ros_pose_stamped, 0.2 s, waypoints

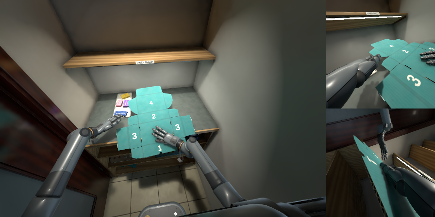R 554 -68 807, 72 30 -62, 23 75 63, 28, tips 59 103 74, 33 142 98, 6 153 102, -22 144 97. L 585 239 910, 14 -48 -87, -89 33 -33, 28, tips 57 -103 74, 33 -142 96, 6 -152 101, -22 -144 97. Base. Camera 130 -10 1524, 71 -9 -70, -13 -99 0
right_pose: {position: {x: 0.5536, y: -0.0683, z: 0.8074}, orientation: {x: 0.235, y: 0.870, z: 0.267, w: 0.341}}
right_gripper: {position: 0.0280}
right_thumb: {thumb_x: 0.0588, thumb_y: 0.1028, thumb_z: 0.0741}
right_index: {index_x: 0.0332, index_y: 0.1415, index_z: 0.0983}
right_middle: {middle_x: 0.0056, middle_y: 0.1530, middle_z: 0.1017}
right_ring: {ring_x: -0.0218, ring_y: 0.1439, ring_z: 0.0970}
left_pose: {position: {x: 0.5848, y: 0.2388, z: 0.9096}, orientation: {x: 0.523, y: -0.812, z: 0.249, w: 0.072}}
left_gripper: {position: 0.0278}
left_thumb: {thumb_x: 0.0574, thumb_y: -0.1030, thumb_z: 0.0739}
left_index: {index_x: 0.0333, index_y: -0.1423, index_z: 0.0963}
left_middle: {middle_x: 0.0056, middle_y: -0.1524, middle_z: 0.1014}
left_ring: {ring_x: -0.0219, ring_y: -0.1441, ring_z: 0.0967}
base: {forward: 0.0000, left: 0.0000, turn_left: 0.000}

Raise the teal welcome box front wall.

right_pose: {position: {x: 0.5563, y: -0.0709, z: 0.8042}, orientation: {x: 0.237, y: 0.871, z: 0.262, w: 0.342}}
right_gripper: {position: 0.0283}
right_thumb: {thumb_x: 0.0559, thumb_y: 0.1034, thumb_z: 0.0741}
right_index: {index_x: 0.0331, index_y: 0.1440, index_z: 0.0928}
right_middle: {middle_x: 0.0056, middle_y: 0.1524, middle_z: 0.1018}
right_ring: {ring_x: -0.0217, ring_y: 0.1441, ring_z: 0.0972}
left_pose: {position: {x: 0.5872, y: 0.2385, z: 0.9102}, orientation: {x: 0.529, y: -0.807, z: 0.253, w: 0.073}}
left_thumb: {thumb_x: 0.0573, thumb_y: -0.1032, thumb_z: 0.0739}
left_index: {index_x: 0.0334, index_y: -0.1427, index_z: 0.0958}
left_middle: {middle_x: 0.0056, middle_y: -0.1518, middle_z: 0.1019}
left_ring: {ring_x: -0.0219, ring_y: -0.1433, ring_z: 0.0972}
